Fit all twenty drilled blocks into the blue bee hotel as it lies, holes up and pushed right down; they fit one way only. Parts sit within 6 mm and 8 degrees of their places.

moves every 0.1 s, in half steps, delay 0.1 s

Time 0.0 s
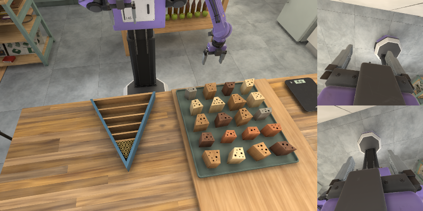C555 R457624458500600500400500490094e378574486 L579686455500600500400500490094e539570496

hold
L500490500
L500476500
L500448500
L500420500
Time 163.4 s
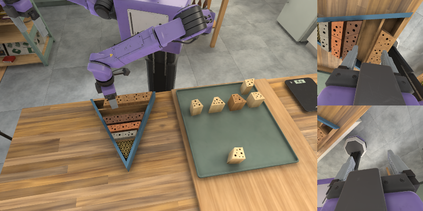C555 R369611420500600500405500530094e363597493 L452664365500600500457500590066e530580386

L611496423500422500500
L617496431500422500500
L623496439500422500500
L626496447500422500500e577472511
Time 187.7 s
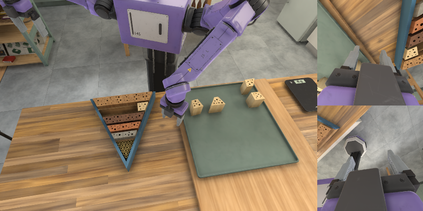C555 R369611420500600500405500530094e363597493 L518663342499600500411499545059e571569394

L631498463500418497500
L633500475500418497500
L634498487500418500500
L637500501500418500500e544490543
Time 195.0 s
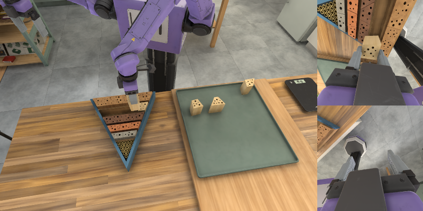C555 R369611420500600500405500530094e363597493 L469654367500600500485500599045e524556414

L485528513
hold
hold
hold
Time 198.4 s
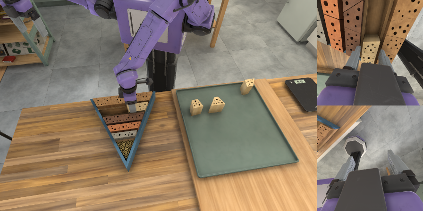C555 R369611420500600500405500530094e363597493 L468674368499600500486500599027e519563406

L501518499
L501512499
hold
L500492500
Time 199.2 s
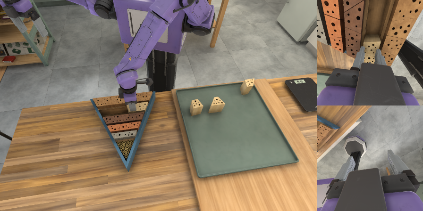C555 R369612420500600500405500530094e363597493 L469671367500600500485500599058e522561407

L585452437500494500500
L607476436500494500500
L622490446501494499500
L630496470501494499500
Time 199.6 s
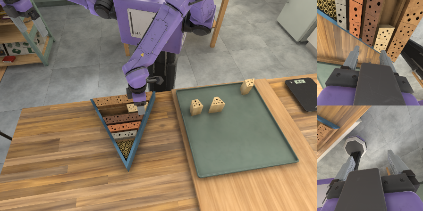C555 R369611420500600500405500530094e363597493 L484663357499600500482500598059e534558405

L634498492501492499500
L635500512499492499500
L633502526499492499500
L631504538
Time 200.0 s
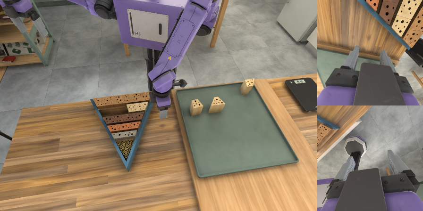C555 R369611420500600500405500530094e363597493 L508663356499600500478500598059e548553408

L628506546501494499500
L627508554501494499500
L624508559501494499500e552480561
L606512556e511478559
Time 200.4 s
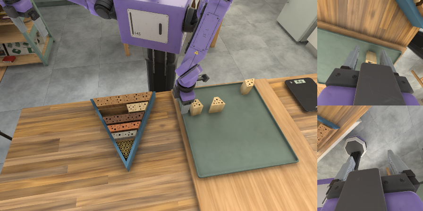C555 R369611420500600500405500530094e363597493 L530664363499600500474500597059e561550417

L580518543e489484539
L549518526500498497500
L525512512
hold
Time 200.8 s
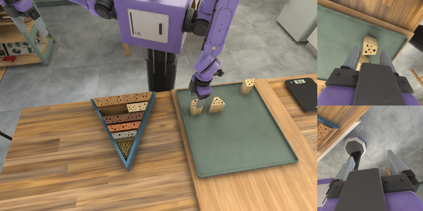C555 R369611420500600500405500530094e363597493 L543667371499600500473500596059e560548422

hold
L501500501
hold
hold
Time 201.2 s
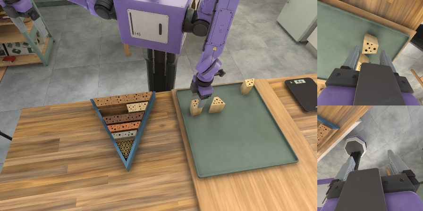C555 R369611420500600500405500530094e363597493 L544667371500600500473500596059e560548422

L499512499
L499526499
L500534500
L500532500
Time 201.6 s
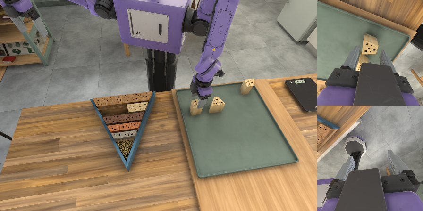C555 R369611420500600500405500530094e363597493 L544670371500600500473500596059e559549419

L500522500
L500512500
L500504500
L500502500500500500460
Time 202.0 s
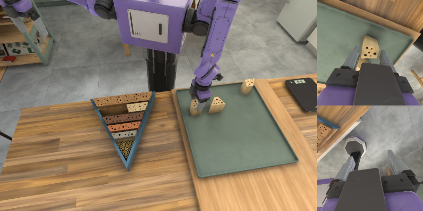C555 R369611420500600500405500530094e363597493 L544674371500600500473500596059e558550416

L500500500500500500460
L500500500500500500460
L500500500500500500490
L500500500500500500490
L500500500500500500490e524504497
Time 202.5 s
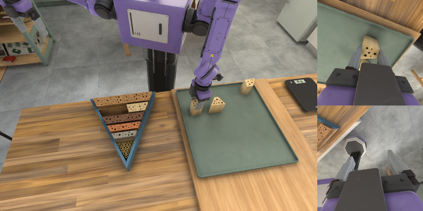C555 R369611420500600500405500530094e363597493 L544674371500600500473500596045e558550416

Le552510496
Le573518494
L501500501e580524495
Le585530493
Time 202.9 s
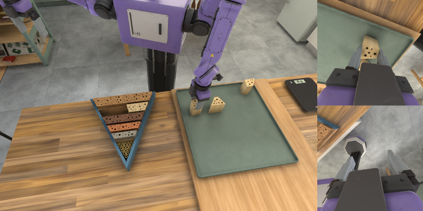C555 R369611420500600500405500530094e363597493 L544674371500600500473500596045e569552415

Le587538493
Le590546493
Le592556494
Le593566496
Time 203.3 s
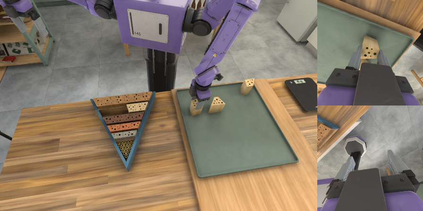C555 R369611420500600500405500530094e363597493 L544674371500600500473500596045e580557415

Le592574494
Le589584494
Le583592495
Le576602496
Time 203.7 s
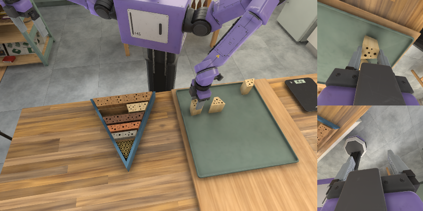C555 R369611420500600500405500530094e363597493 L544674371500600500473500596045e600574414

Le566606498
Le559612500
Le547612499
Le540614501
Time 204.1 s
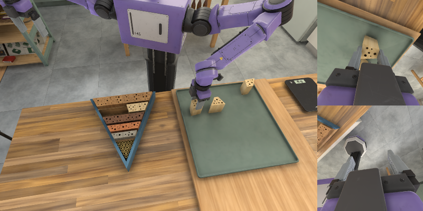C555 R369611420500600500405500530094e363597493 L544674371500600500473500596045e609588413

Le530602503
Le517580502
L500486500e510550504
L500466500e507532504
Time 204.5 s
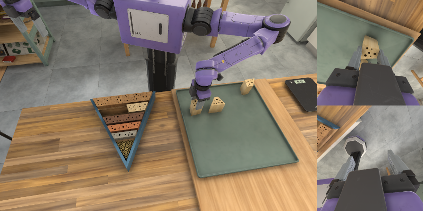C555 R369611420500600500405500530094e363597493 L544674371500600500473500596045e615608414

L500436500e504516504
L500412500e501500501
L490402496e492472490
L475406488e481444477
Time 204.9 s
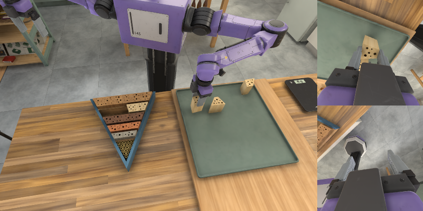C555 R369611420500600500405500530094e363597493 L544662371500600500472500596045e615609414

L445430474500502500500
L413458459500504500500
L390480448500506500500
L377490445
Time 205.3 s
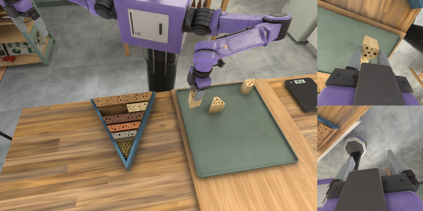C555 R369611420499600500405499530094e363597493 L534651366501600500474500596045e604591404

L373494449499506501500
L372494454497506503500
L371496461499506504500
L370496465499506504500
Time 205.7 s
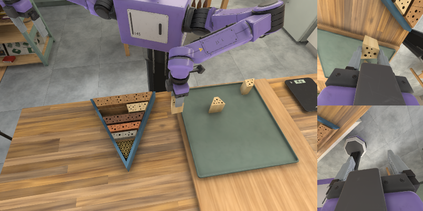C555 R369611420499600500405500530094e363597493 L512650357501600501477500597045e583579392

L369498475499506501500e379486455
L366500484499506501500
L367502498499506501500
L369502510497506503500
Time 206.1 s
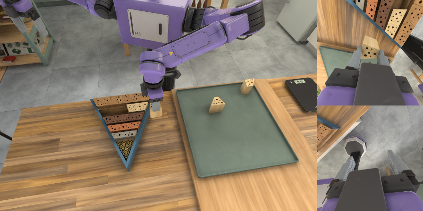C555 R369611420499600500405500530094e363597493 L489650353501600501481499598045e561577385

L373504530497506503500e392502491
L380506548499506501500e399504498
L392514559e411506503
L408522559499504501500
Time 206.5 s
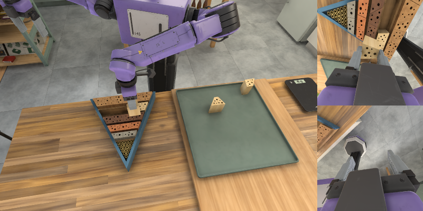C555 R369611420500600500405500530094e363597493 L467650359501600500484500599045e543578384

L436532547
L463538529
L485532511
L496518504
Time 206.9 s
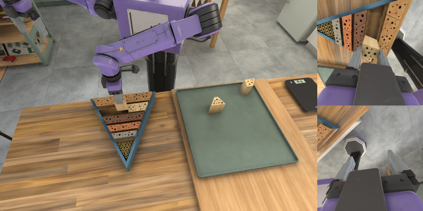C555 R369611420500600500405500530094e363597493 L456656366500600500486500599045e535579385

L500506500
hold
hold
L500506500
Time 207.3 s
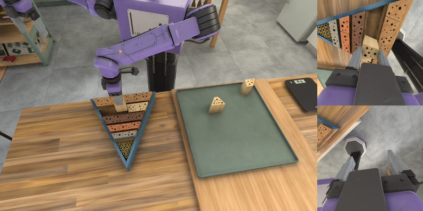C555 R369611420500600500405500530094e363597493 L456657366500600500486500599045e535579385

L500516500
L501526499
L501534499
L500536500
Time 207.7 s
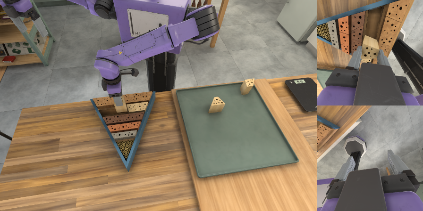C555 R369611420500600500405500530094e363597493 L456661366500600500486500599045e534581384

L501534501e498520490
L501530501
L503526500
L503528500
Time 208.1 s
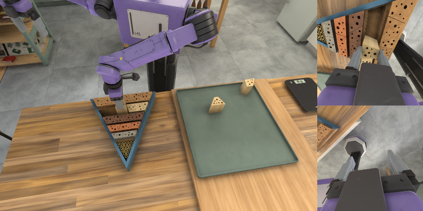C555 R369611420500600500405500530094e363597493 L456666366500600500486500599045e534583383

L506534500
L504536501
L504536501
L501532501
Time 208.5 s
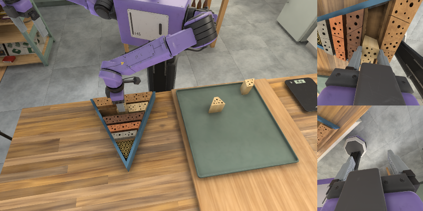C555 R369611420500600500405500530094e363597493 L456672366500600500486500599045e533586382

L501526501
L501516501
hold
hold
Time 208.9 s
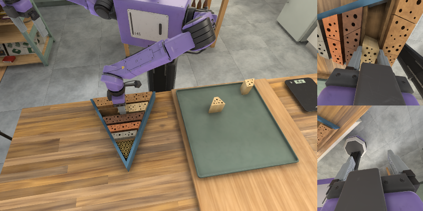C555 R369611420500600500405500530094e363597493 L457677367500600500486500599045e532588381

hold
L500500500500500500510
L500500500500500500507
hold
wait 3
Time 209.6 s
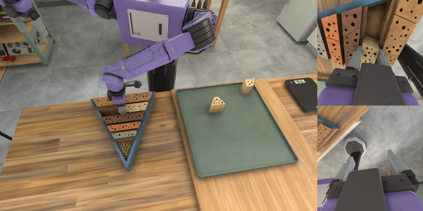C555 R369611420500600500405500530094e363597493 L457677367500600500486500599052e532588381

L500498500
L500490500
L500482500
L501482499
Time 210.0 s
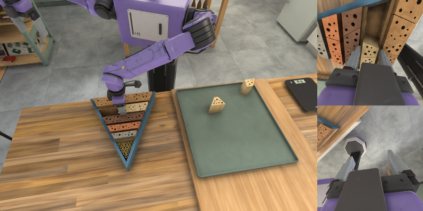C555 R369611420500600500405500530094e363597493 L457676367500600500486500599052e532587381

L501488499500500500474
L500502500
L500514500
L500520500e500514494
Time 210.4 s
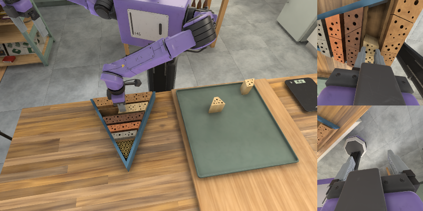C555 R369611420500600500405500530094e363597493 L457675367500600500486500599026e532587381

L500516500
hold
L501500501
L501482501
